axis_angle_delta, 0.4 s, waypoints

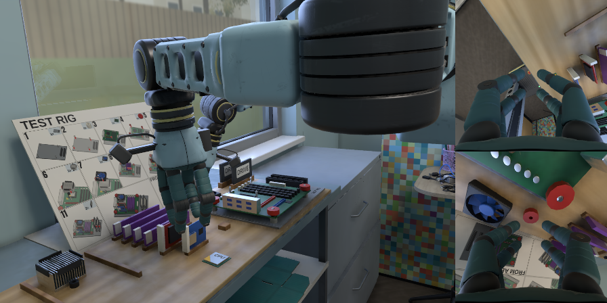R 571 134 52, 32 19 -93, -51 86 0, 33, tips 19 -24 131, 19 24 131, -19 25 131, -19 -24 131. L 341 400 134, -5 -5 -100, 85 -53 -1, 18, tips 18 17 131, 19 -17 131, -19 -17 131, -19 17 131. Base. Camera -5 783 342, 56 -80 -22, -82 -56 -5

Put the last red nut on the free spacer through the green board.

right position: 0.1 -0.2 -1.9; rotation: -0.01 0.01 -1.00 4.5; gripper: 3.3; thumb: 0.0 0.0 0.0; index: 0.0 0.0 0.0; middle: 0.0 0.0 0.0; ring: 0.0 0.0 0.0
left position: 0.0 0.0 0.0; thumb: 0.0 0.0 0.0; index: 0.0 -0.1 0.1; middle: 0.0 0.0 0.0; ring: 0.0 0.0 0.0
base: 0.0 0.0 0.0
